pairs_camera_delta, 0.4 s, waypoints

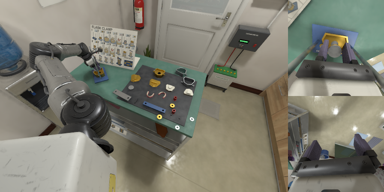R 357 521 75, 0 61 79, 12 79 -60, 94. L -365 -228 913, 32 46 83, 40 73 -56, 41. Base. Head 83 53. Camera 674, 0 -61 -80

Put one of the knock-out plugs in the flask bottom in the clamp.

R: position x=+0 y=+0 z=-1 | L: position x=+10 y=+2 z=+10 rotation rx=+0.1 ry=-0.2 rz=+0.0 grip=-10 | base forward=+0 left=+0 turn_left=+0.0 | head pan=-0.1 tilt=+0.0
